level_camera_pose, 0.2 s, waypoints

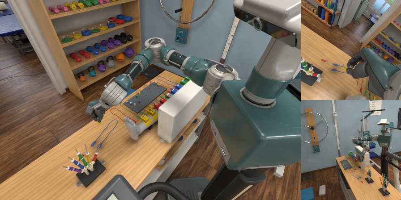R -251 555 462, -11 99 -8, -81 -5 58, 3, tips 15 38 124, 22 54 125, 4 58 126, -13 50 122, -27 53 109. Base. Camera 1577, 0 68 73, 100 1 0
R437639365489599492419495558003t500500500i500500500m500500500r500500500l500500500 B500500500

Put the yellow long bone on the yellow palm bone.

R435636353488599490415494552000t500510497i499496499m501493497r500501500 B499500500
